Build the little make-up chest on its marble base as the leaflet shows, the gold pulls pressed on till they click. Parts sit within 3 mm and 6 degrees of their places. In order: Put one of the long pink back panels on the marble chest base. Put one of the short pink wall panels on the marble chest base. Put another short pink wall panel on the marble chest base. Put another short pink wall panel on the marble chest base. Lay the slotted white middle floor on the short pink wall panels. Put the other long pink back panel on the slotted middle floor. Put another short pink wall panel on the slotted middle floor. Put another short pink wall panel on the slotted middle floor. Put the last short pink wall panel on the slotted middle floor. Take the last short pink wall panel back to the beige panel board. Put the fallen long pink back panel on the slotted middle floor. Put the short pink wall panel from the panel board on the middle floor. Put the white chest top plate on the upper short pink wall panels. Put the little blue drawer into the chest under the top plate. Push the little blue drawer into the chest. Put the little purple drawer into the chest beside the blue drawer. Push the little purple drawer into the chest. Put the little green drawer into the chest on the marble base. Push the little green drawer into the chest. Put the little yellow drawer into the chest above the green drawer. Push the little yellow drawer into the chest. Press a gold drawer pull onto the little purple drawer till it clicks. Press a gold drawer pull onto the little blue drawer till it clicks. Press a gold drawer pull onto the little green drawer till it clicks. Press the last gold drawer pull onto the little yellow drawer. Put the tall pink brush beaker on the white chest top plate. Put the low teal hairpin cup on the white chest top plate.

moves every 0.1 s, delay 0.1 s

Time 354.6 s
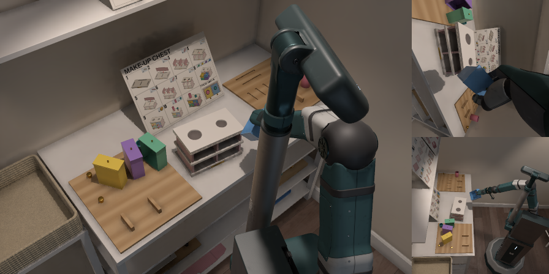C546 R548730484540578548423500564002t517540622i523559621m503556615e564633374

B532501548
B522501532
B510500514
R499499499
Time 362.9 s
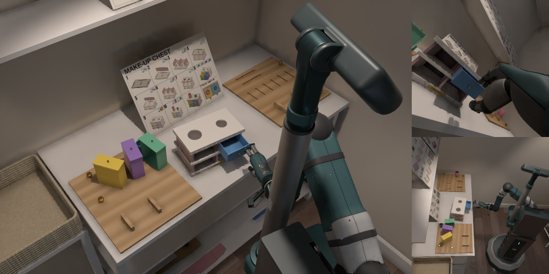C546 R537773479479571568479429567052t515525624i521592625m504592625e561668416

R504505496496501499500
hold
hold
hold
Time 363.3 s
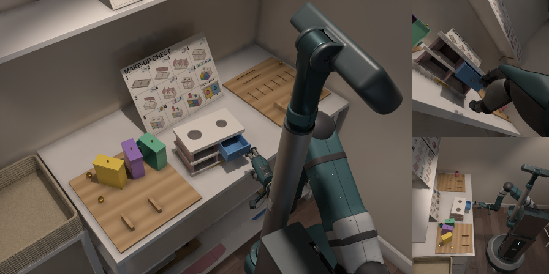C546 R539776477481575563478434572052t515525624i521592625m504592625e561667416

R498502504500500500500
R495503508
R493502511500499500500
R493500512
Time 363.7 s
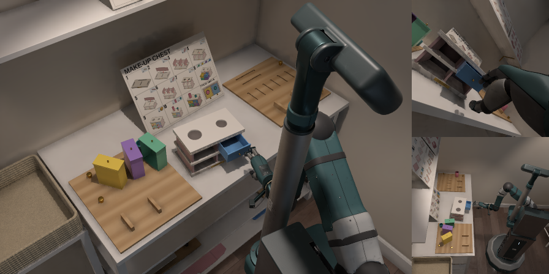C546 R538776479481575563478434572052t515525624i521592625m504592625e561668416

R493499513
R493498512
R492498512500499500500
R492499514
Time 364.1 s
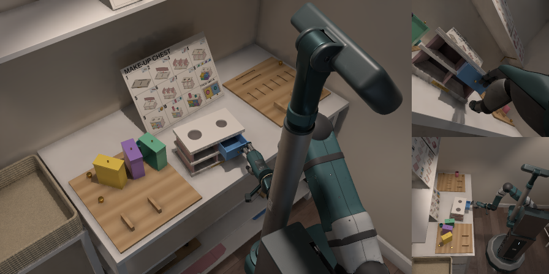C546 R535776485480575563477434572052t515525624i521591625m504592625e560669417

R491500515
R490500516500499500500
R492500514
R494501511
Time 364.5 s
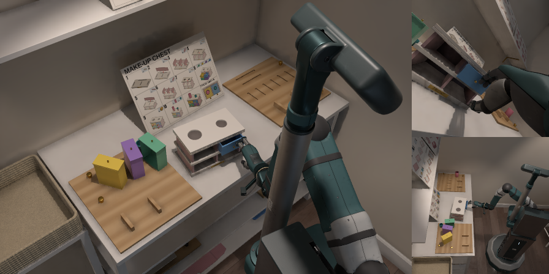C546 R531776491479575562477434572052t515525624i521591625m504592625e559670417

R495501508i500501500
R497500505
R498500503500500500500
hold
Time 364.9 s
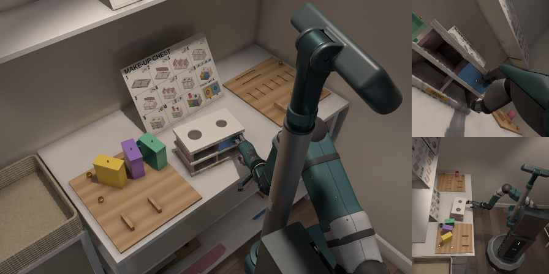C546 R529777495479575562476434572052t515525624i521591625m504592625e558671418

Ri500503500
R500500500i500504501
Ri501504501
R501499500t500481500i500496500m500495500
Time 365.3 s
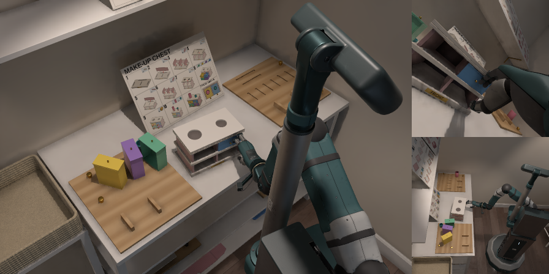C546 R528777495479575562476434572052t515525624i521591626m504592625e558672418

R503497495t500469500i500508499m500507500
R506495489t500469499i500515497m500515500
R508488487499501500500t500478498i500514498
R507480490498501500500
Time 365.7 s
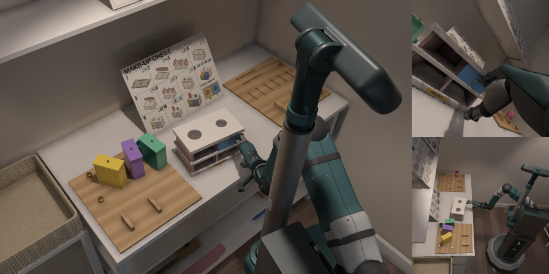C546 R530775493479575562476434572085t515498625i521599625m504598625e559670417

R503470499496500499500i500502500
R498461509494500498500
R494456517491500497500
R492456523488500496500
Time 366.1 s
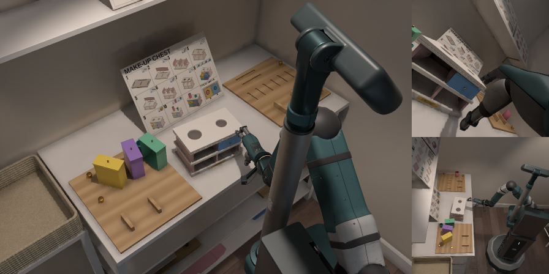C546 R531763492481579558476439575096t515488623i521606624m504606625e562657410

R491465528485500495500
R489476533484500494500
R489486534484500494500
R489491532484500495500
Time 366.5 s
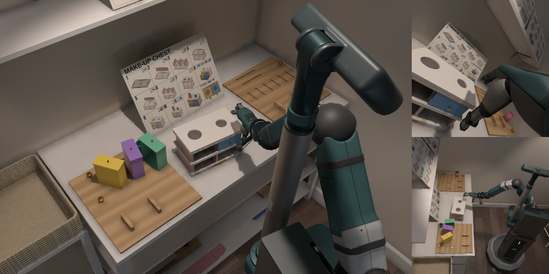C546 R527748504487591540472458586096t515488623i521606624m504606625e564649402

R491494526487500496500
R494496520490500497500
R496497513493500498500
R498498507496500499500
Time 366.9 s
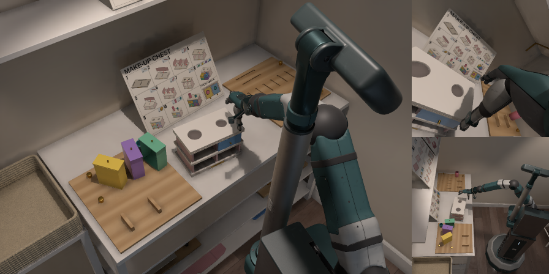C546 R523746515493598520470478593096t515488623i521606624m504606625e562655407

R499499503
hold
hold
hold
B497500495
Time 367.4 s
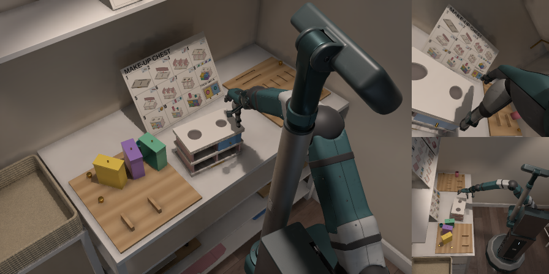C546 R523745517494598517470482594096t515488623i521606624m504606625e562656409

B488500481
R500500499 B477501462
R500500499 B470502448
B467502444
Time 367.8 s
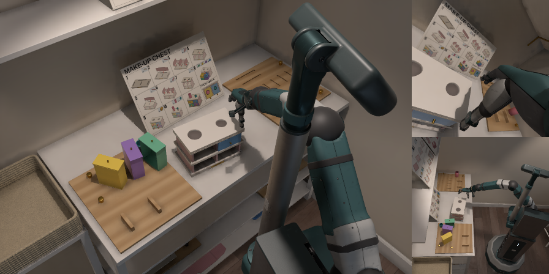C546 R528745517495598517475482595096t515488623i521606624m504606625e561656407

B470502451
B478501464
B490500484
R500500500 B495500504
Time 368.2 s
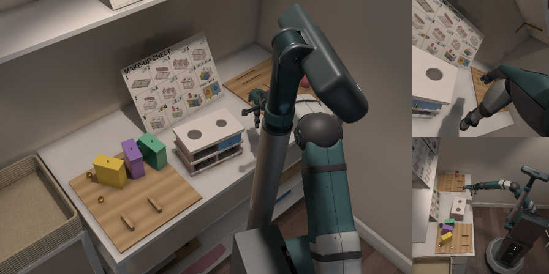C546 R543745517498598518489482598096t515488623i521606624m504606625e560656403

B492500522
B485500538
R497499499 B479499551
B475499560
